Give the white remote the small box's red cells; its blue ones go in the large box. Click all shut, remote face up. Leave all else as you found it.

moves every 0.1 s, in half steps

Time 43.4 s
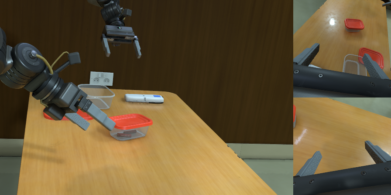C515 R479581473575561525554466423110e420489418 L482568627531559426408498460110e405513704

hold
B500500496
B500500485
B500500470
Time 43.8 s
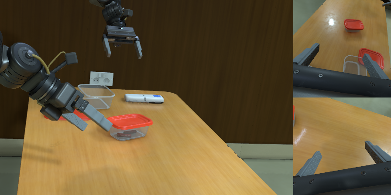C515 R476580471575561523552465422110e417489417 L484568625529559425407498462110e407513703

R499500498 B500500455
R499500496 L500500496 B500500443
R497500497 L500500496 B500500434
B500500428
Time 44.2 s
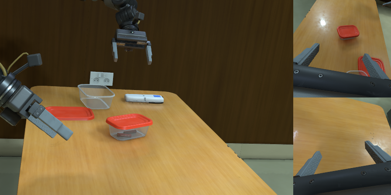C515 R458581453578562510538466414110e394489411 L492568603516559421402498478110e428513695

R497500499 L499498498 B500500425
B500500423
B500500427
L500500500 B500500434
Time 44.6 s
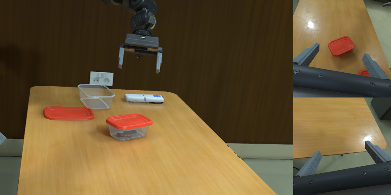C515 R435581437579561495521466409110e360489408 L497568578501559419400498497110e454513679

B500500443
B500500455
R503498503 L501500504 B500500470
B500500485
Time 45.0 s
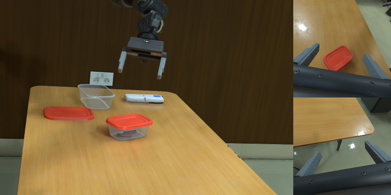C515 R417581429577561484508466406110e339489410 L498568560490559420401498511110e469513665

R505500502 L500500506
R503500501 L500500504
hold
hold
hold
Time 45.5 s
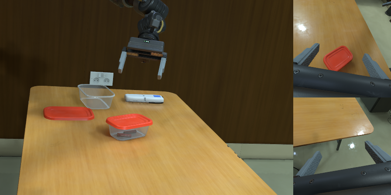C515 R417581429577561484508465406110e338489411 L498568560489559420401498512110e470513665

R509504516503498501500 L496510495504508499500
R520508535503494503500 L493524488509520494500
R534516559505490502500 L487542479512534493500
R542522578508486503500 L484556472514546492500
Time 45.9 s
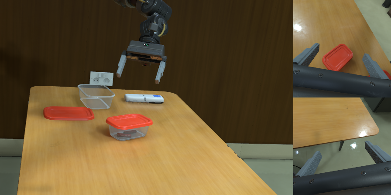C515 R421582435577563488512468406110e338493412 L496572558481563425403500524110e474512658

R550524592510484504500 L479566468514556492500
R553524595510484504500 L479566468512560493500
R554524599510484504500 L477566468509558496500e542470346
R552524598510484504500 L480558471506552498500e528466343
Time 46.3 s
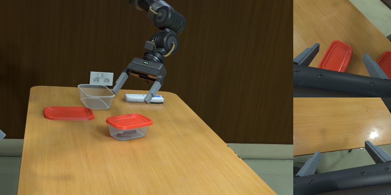C515 R431587455576565501523474406110e341507417 L492586551457570443421501561110e483507631

R552524598512482502500 L488542481504540499500e513468370
R550524598512482502500 L496526489502528499500e503478406
R551522602512482502500 L497514497e500492452
R553522600512484502500 L498506501500504500500e499498486
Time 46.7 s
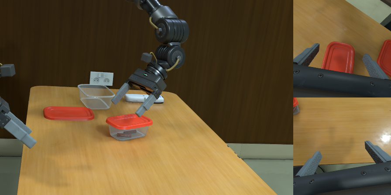C515 R441592473574566513533481408110e348521424 L490592548446571455436500577110e485503610

R554522599511484500500
R553524600511482500500
R549522597511484500500 L499500498
R552522598511484500500 L499500498
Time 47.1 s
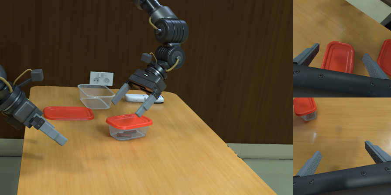C515 R453597496571564528545489411110e359533433 L490593548446570455436500577110e485503610

R552522598512484497500
R552520598512484497500
R553522600512482497500 L501500502
R551522596510484498500
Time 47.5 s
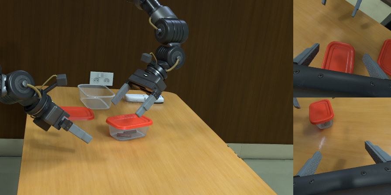C515 R464602516568560542555495417110e372543445 L490593548446571455436500577110e485503610

R550520594510484498500
R544518584510486498500
R535514566509490496500
R522510545506494498500
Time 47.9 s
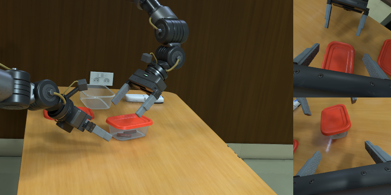C515 R474606534565555552563500422110e383548457 L490593548446571455436500577110e485503610

R511502522
R502500506500498500500
hold
hold
